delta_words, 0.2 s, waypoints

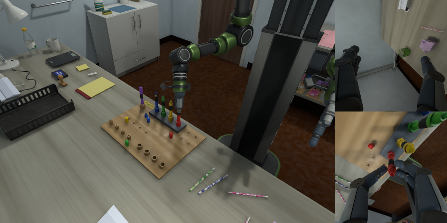R 50 631 768, 1 100 1, 3 -1 100, 16, tips 0 -17 146, 12 15 147, -12 17 147. L 366 369 352, -52 51 -69, 31 86 41, 126, tips 0 75 145, 12 -74 147, -12 -74 147. Base. Camera 775, 0 65 76, 100 1 0

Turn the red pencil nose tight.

R left 1 up 2 near 1 tipnear 1 ccw 37 open 5t500497500i500502500m500501500 L right 0 B500500500
